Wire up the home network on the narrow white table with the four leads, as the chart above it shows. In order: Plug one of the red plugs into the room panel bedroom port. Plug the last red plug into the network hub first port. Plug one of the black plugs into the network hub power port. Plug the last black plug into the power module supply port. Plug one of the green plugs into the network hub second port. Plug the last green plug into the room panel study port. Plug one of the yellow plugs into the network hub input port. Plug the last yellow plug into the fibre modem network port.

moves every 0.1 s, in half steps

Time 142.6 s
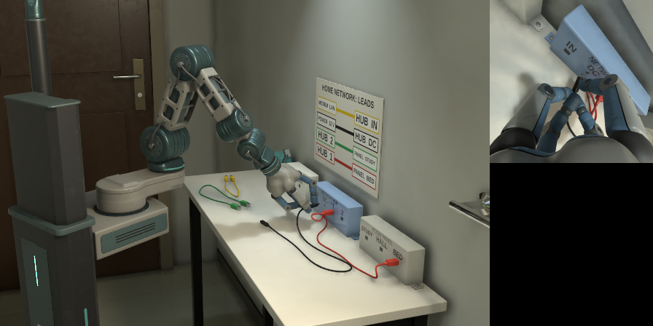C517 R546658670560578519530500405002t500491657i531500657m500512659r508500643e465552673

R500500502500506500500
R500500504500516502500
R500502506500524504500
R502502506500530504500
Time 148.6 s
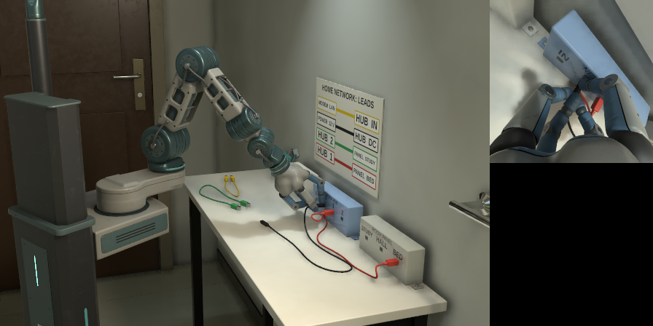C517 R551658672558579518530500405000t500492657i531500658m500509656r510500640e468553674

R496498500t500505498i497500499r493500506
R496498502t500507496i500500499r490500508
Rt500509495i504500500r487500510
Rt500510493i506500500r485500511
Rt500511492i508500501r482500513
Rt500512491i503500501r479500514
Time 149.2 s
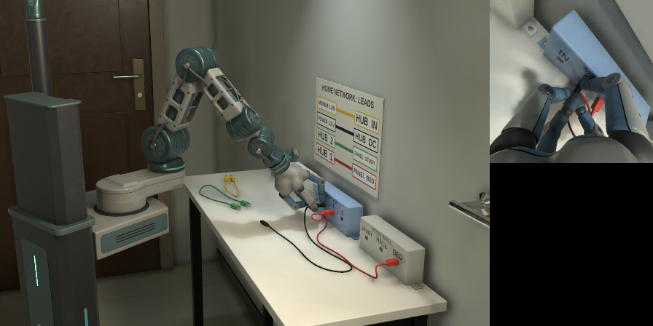C517 R551658672558579518530499405000t500492656i534500657m500509656r510500641e468553674

hold
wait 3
Rt500486500i501500500m500510500r495500504
Rt500486497r492500506
Rt500486497i502500500m500510500r490500508
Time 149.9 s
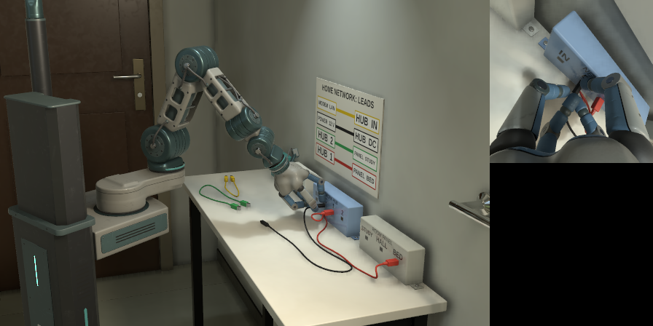C517 R551658672558579518530499405015t500481654i535500657m500516656r505500645e468553674

Rt500494500i501500500m500511500r493500506
Rt500502502i499500500m500504500r497500503
Rt500505503i499500500m500501500r501500499
Rt500505502m500498500r505500496
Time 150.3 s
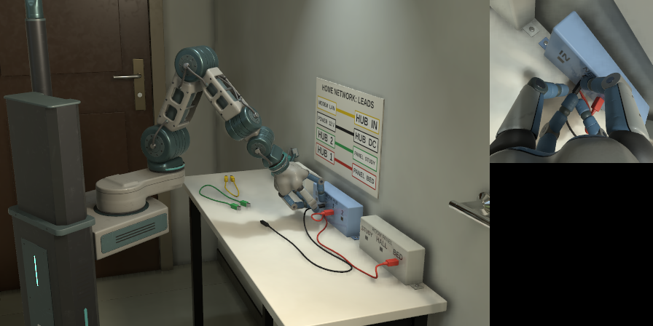C517 R551658672558579518530499405022t500481655i535500657m500522656r503500646e468553674

Rt500503501m500498500r508500493
hold
Rt500499501m500499501r502500499
Rt500498501r498500501
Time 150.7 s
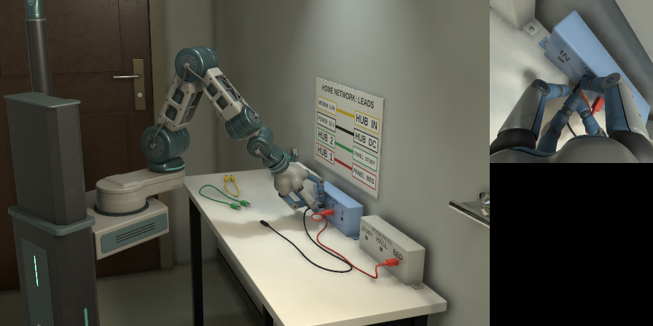C517 R551658672558579518530500405018t500483657i535500657m500520657r510500641e468553674

Rt500497501m500500501r497500502
hold
Rr499500501
R498498498
R496492498
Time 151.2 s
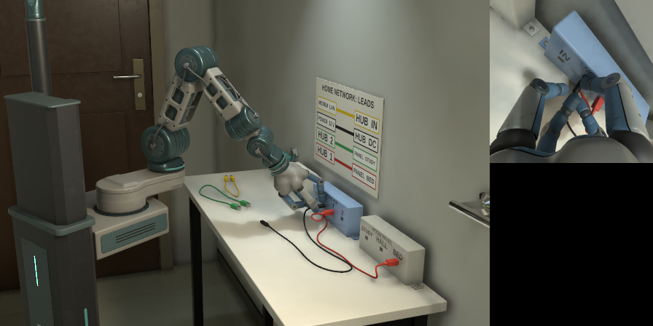C517 R550657672558579518530500405021t500480657i535500657m500520657r507500643e468553674

R492484496500498500500
R484478492500492502500
R476472486498484506500
R470468478496472510500
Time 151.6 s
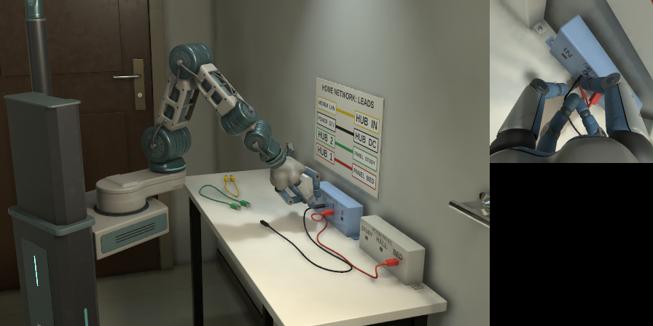C517 R546652670554581522539499408021t500480657i535500657m500520657r507500643e464551674

R468470474494460512500
R468476472492448514500
R472480474488442516500
R476484478486440516500
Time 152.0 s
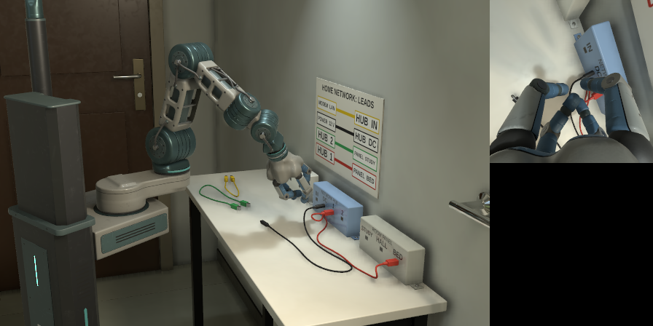C517 R539647664535588533570498429021t500480657i535500657m500520657r507500643e465550669

R484490486486440516500
R492496490484440514500
R496500494482438510500
R496500498480438508500
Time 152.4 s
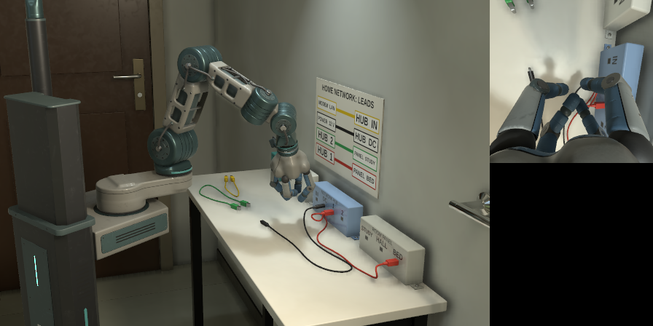C517 R537647662512594532595499468021t500480657i535500657m500520657r507500643e471552665

R496500496478440506500
R492500496478442504500
R486506492480442502500
R478512488480442500500
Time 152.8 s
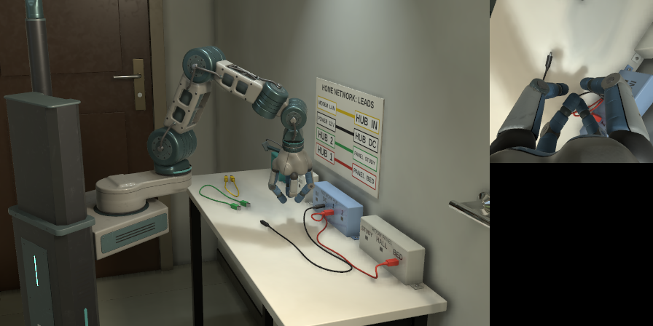C517 R534648660499598519599499512021t500480657i535500657m500520657r507500643e474553668

R470522482480446496500
R462530478482450494500
R462534478484458496500
R472532482488470498500
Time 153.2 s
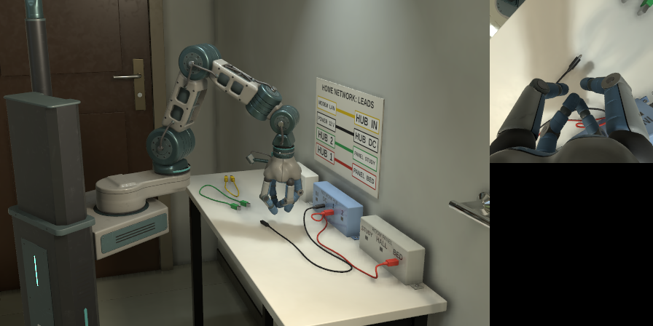C517 R526654655497600507589499545021t500480657i535500657m500520657r507500643e471551672

R482528488492482498500
R490520494e500506508
R496510498
R500504502
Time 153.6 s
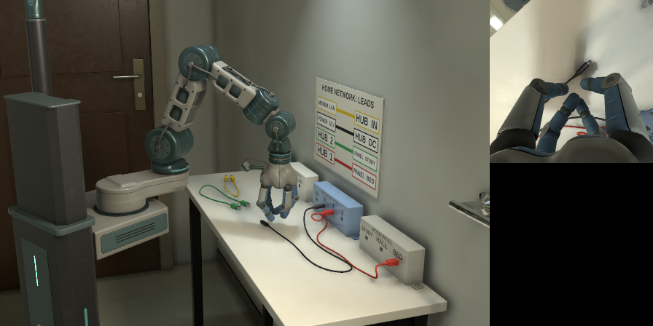C517 R525658654498600504587500549021t500480657i535500657m500520657r507500643e471552673

R502500500500500500500
R500500500
hold
Rt500502500i513500500m500498500
hold
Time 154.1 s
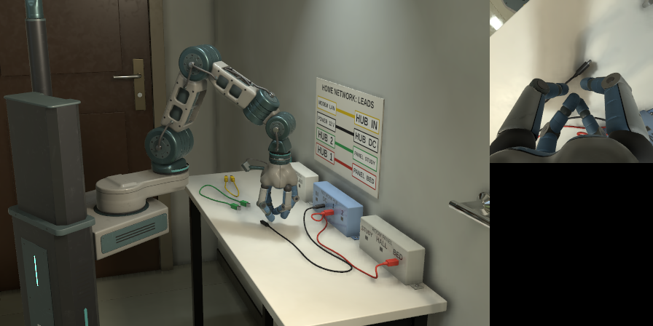C517 R525658654498600504587500550020t500480657i536500658m500520657r507500643e471552673

Ri511500500
hold
hold
hold
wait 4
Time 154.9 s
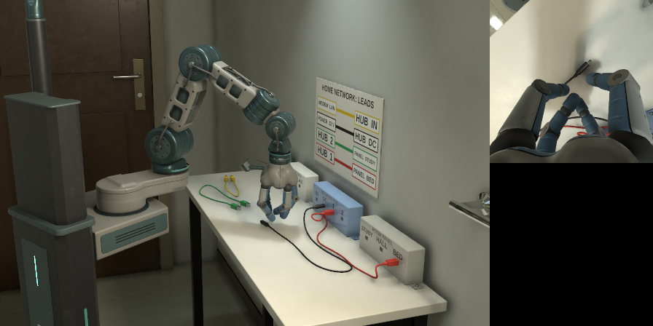C517 R525658654498600504587500549017t500482657i547500658m500518657r507500643e471552673

R488504508500498500500
R474510514
R470514514498498500500
R478518512498498500500
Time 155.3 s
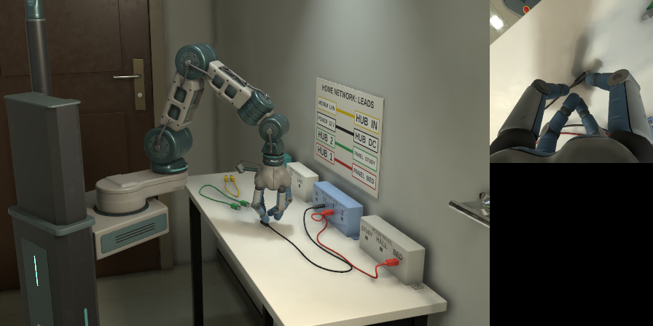C517 R520660656498600503586500551017t500482657i547500658m500518657r507500643e468551675

R488522508500498500500
R496520502
R498514500
R498510502
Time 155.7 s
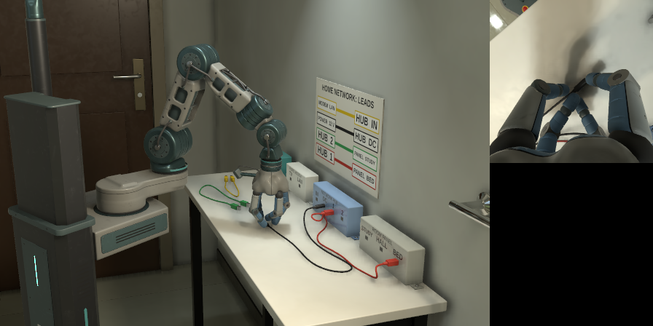C517 R519664657498600504586500551017t500482657i547500658m500518657r507500643e469552675

R498506504
R498504504
R500504502
hold
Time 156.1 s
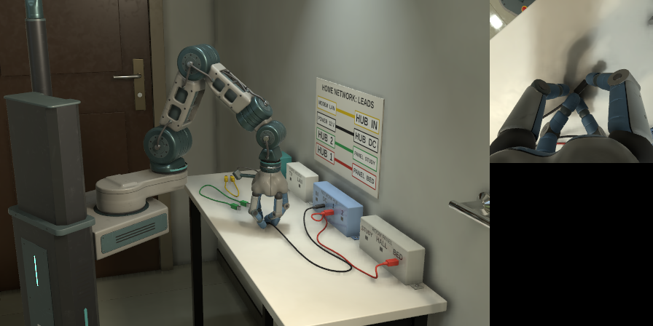C517 R519665658498600504586500551017t500482657i548500658m500518657r507500643e469552675

hold
Ri499500500
Rt500508500m500491500
hold
Rt500507500i498500500
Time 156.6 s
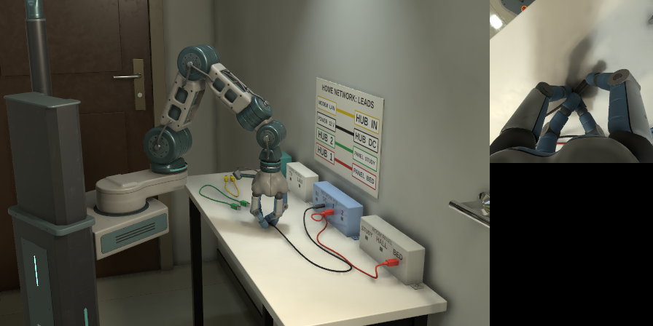C517 R519665658498600504586500551006t500488658i548500658m500513658r507500643e469552675

hold
Rt500503500m500497500
Rt500505499i497500500m500495499
Rt500506498m500493498
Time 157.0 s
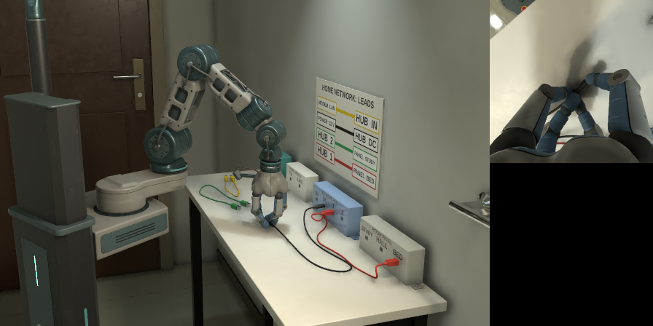C517 R519665658498600504586500551002t500490659i547500658m500511659r507500643e469552675

Rt500506497m500492496
Rt500507495m500491494
Rt500507494m500490493
hold
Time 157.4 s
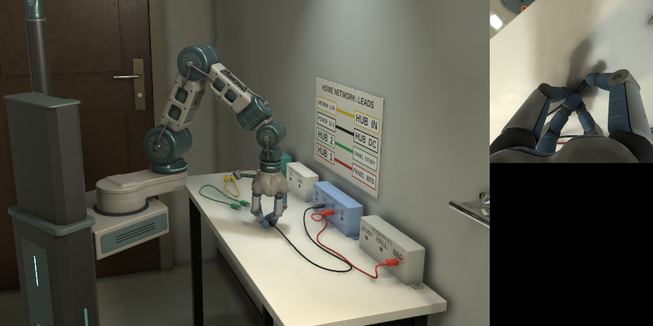C517 R519665658498600504586500551001t500490657i547500658m500510658r508500642e469552675

hold
hold
hold
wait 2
R500500498506500504500
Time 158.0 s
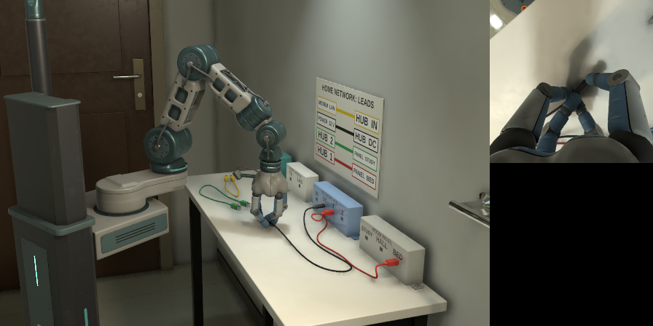C517 R519665658498600504586500551001t500490656i547500658m500510657r508500642e469552675

R502500498514500508500
R504498496522500512500t500501502i501500500m500499501
R502494496526500514500
R500484496522500514500t500502502i502500499m500497501
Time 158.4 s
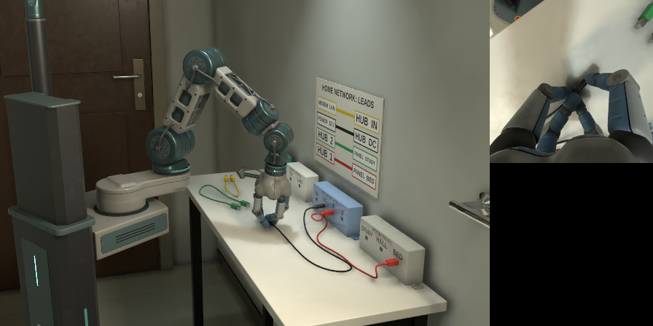C517 R519664657490598518586500551003t500489658i547500658m500512659r508500643e475554668

R500476496516500510500t500503501i501500500m500495499
R500474498510500506500t500504499m500492497
R500478498506500504500t500504496i499500500m500491494
R500488500
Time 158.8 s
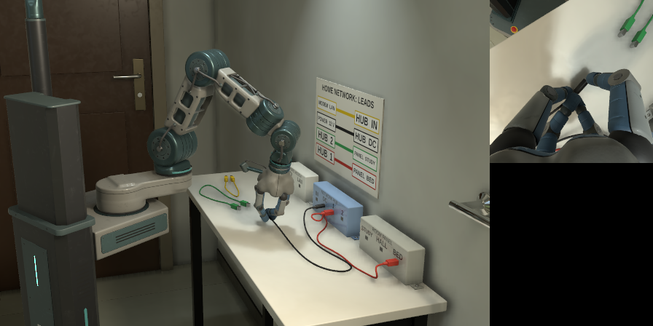C517 R519659657484595526586501551002t500490659i548500658m500511659r507500643e476554664

hold
hold
R500500500
Rt500501499i489500500m500499499
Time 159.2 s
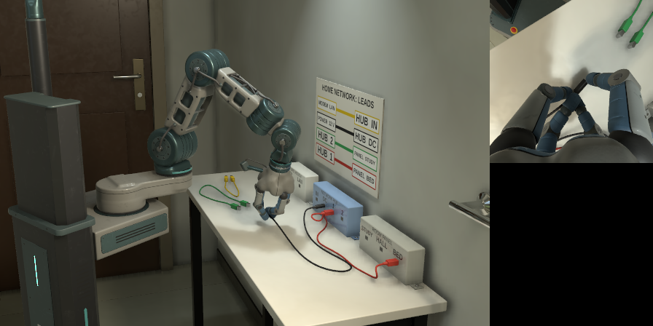C517 R519659657484595526586501551002t500490658i548500657m500510658r508500643e476554664

Rt500502499i485500500m500498499
Rt500503499i486500501m500497499
Rt500504499i486500500m500495498
Rt500505498i493500499m500493497
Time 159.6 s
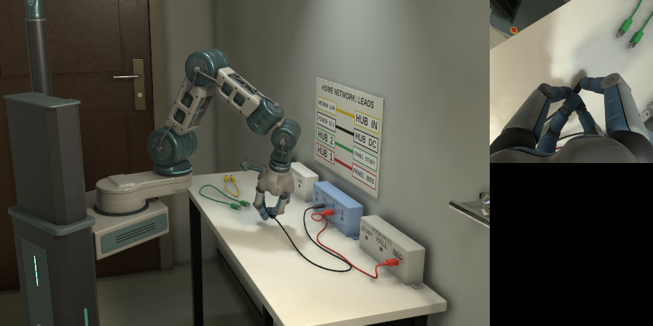C517 R519659657484595526586500551002t500490658i533500658m500511658r508500643e476554664

Rt500506497m500492496
Ri498500499m500491495
hold
hold
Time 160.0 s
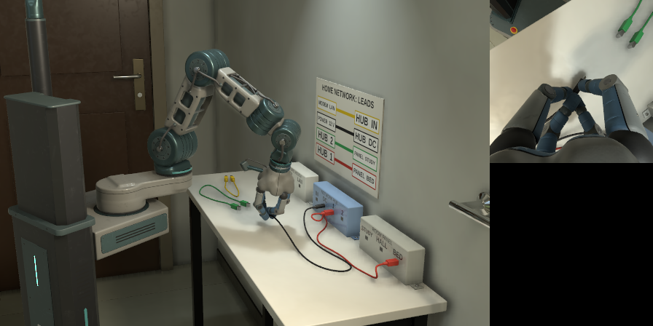C517 R519659657484595526586500551001t500490658i530500657m500511658r508500643e476554664

hold
R502498510502502500500
R506496522502504500500
R512492538502508500500
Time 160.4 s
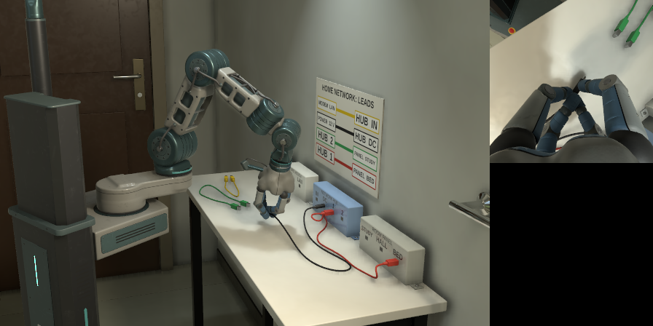C517 R519658659484595527587500550001t500490658i529500657m500511658r508500643e476554664

R515490554502512500500
R519488568502514500500
R521486578504516502500
R517488582504516502500
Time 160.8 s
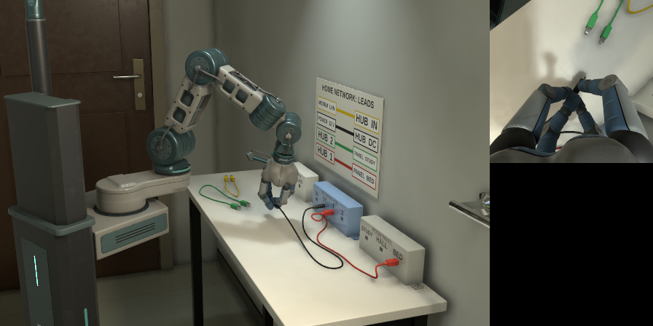C517 R523656674486594530591500541001t500490658i529500657m500511658r508500643e476554669

R511492582504516500500
R501494582504516500500
R495496582504514500500
R491498584504514500500
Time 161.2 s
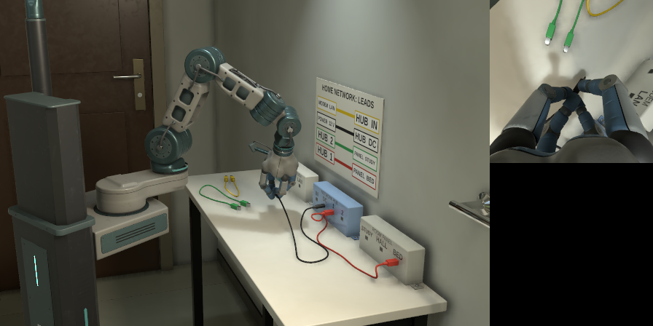C517 R524654692489594533595500530001t500490658i529500657m500511658r508500643e474553677

R489500584504514500500
R489500584504514500500
R487500582504516500500
R483500580504520500500
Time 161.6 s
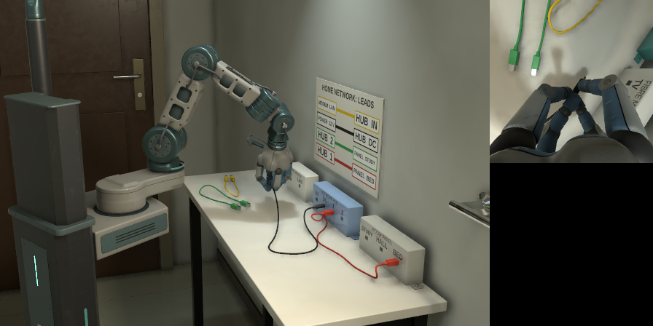C517 R522654710493593536598500519001t500490658i529500657m500511658r508500643e470553684

R479500578506524500500
R477500576508530500500
R475500574508534500500
R473500574508534500500
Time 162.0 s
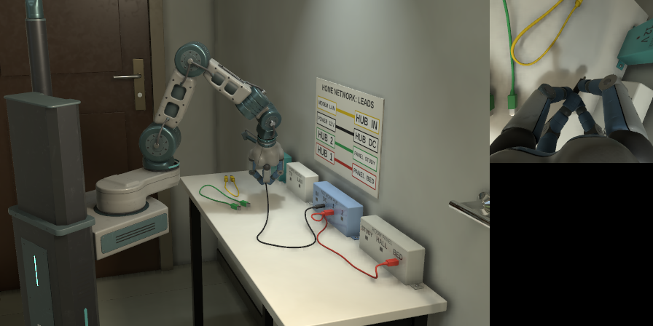C517 R518654727501591541600500497001t500490658i529500657m500511658r508500643e463551691

R471500572508534500500
R473500572508534498500
R475500568506534498500
R477500560506534496500
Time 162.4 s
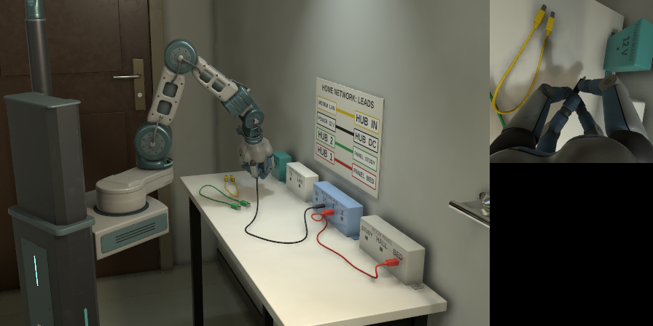C517 R512655743513589544596500472001t500490658i529500657m500511658r508500643e453550698

R481500550508536496500
R483500540508536496500
R488500532506534496500
R488500528506534496500
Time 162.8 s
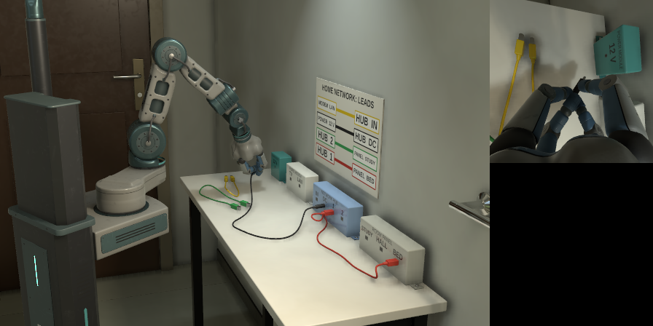C517 R509655752527586544585500448001t500490658i529500657m500511658r508500643e444549703

R488502528506536496500
R490502528504536494500
R490502530504536494500
R488502530504536494500
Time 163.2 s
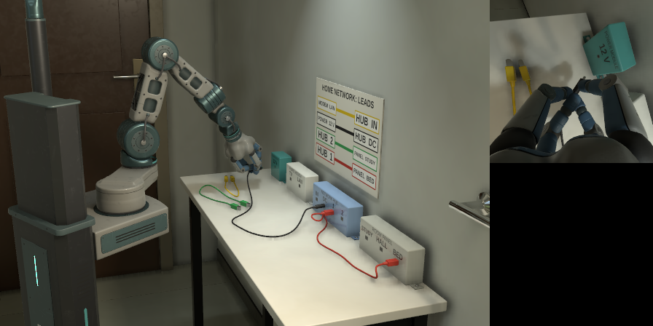C517 R507655758541583538568500427001t500490658i529500657m500511658r508500643e437549709

R490502530504534494500
R492502532504534494500
R496504534504534494500
R504504538502532494500
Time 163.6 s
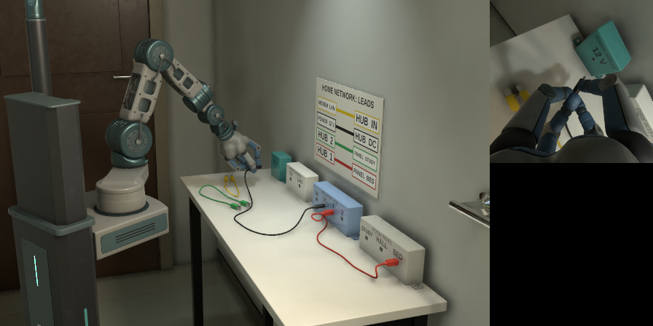C517 R506656764553580528547500412001t500490658i529500657m500511658r508500642e431551716

R512506538502528494500
R518510532502522494500
R520510524502514496500
R518506514500506498500
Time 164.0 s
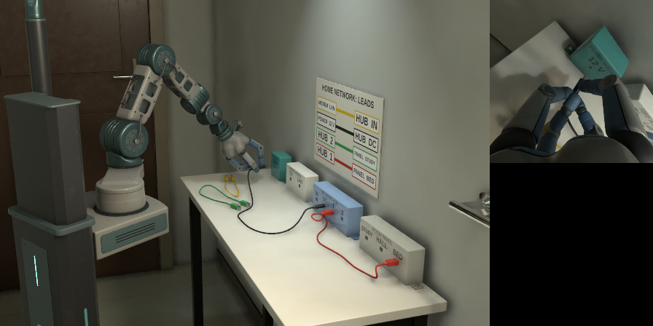C517 R509657771559578520532500405001t500490658i529500657m500511658r508500642e432556725

R512504506
R506502502
hold
hold
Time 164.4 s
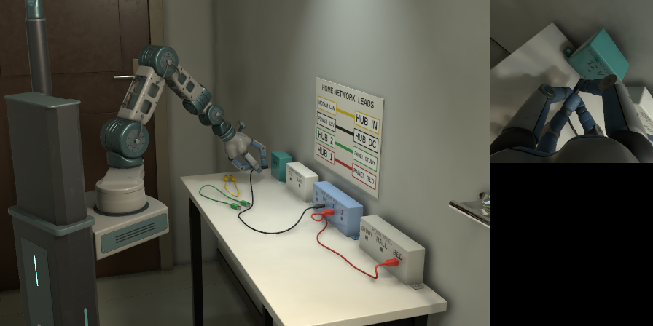C517 R511658772560578519531500405001t500490658i529500657m500511658r508500642e433557726

hold
hold
hold
hold
